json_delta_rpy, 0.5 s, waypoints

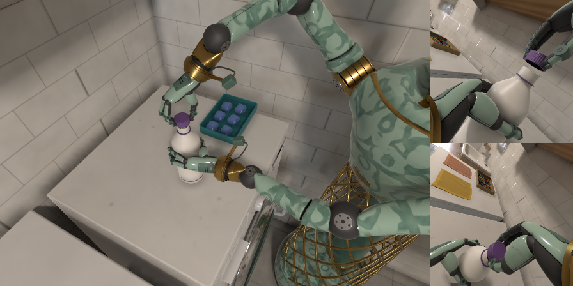R 503 -224 233, 0 0 -100, 100 0 0, 31, tips 13 18 104, 18 61 105, 3 62 105. L 504 -234 125, 15 -98 -14, -99 -16 0, 71, tips 12 2 105, 18 -84 106, 3 -79 105. Camera 550 242 662, -17 -64 -75, -95 30 -4

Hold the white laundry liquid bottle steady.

{"right": {"position": {"x": -0.6, "y": -2.0, "z": -14.0}, "rotation": {"roll": 0.0, "pitch": 0.2, "yaw": 0.9}, "grip": 0.19, "thumb": {"thumb_x": 1.2, "thumb_y": 9.6, "thumb_z": -2.0}, "index": {"index_x": -1.0, "index_y": -8.0, "index_z": -2.0}, "middle": {"middle_x": 1.0, "middle_y": -4.0, "middle_z": -2.0}}, "left": {"position": {"x": 0.7, "y": -0.6, "z": -0.5}, "rotation": {"roll": 0.4, "pitch": 0.0, "yaw": 0.1}, "grip": 0.70, "thumb": {"thumb_x": 1.3, "thumb_y": -27.5, "thumb_z": 1.3}, "index": {"index_x": -1.1, "index_y": 16.5, "index_z": 2.6}, "middle": {"middle_x": 0.1, "middle_y": 10.4, "middle_z": -0.9}}}
